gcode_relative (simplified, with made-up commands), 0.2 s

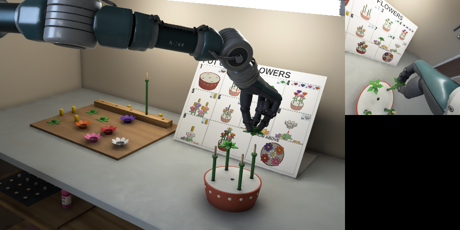R 232 -832 193, 1 0 -100, 77 -64 1, 7, tips 15 35 124, 24 55 125, 6 59 125, -10 43 56, -22 42 51. Base. Camera -698 -898 543, 90 26 -34, 29 -96 3

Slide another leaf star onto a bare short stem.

G91 G1 X-4.3 Y-5.1 Z-6.2 A0.0 B0.2 C0.3 S0.0
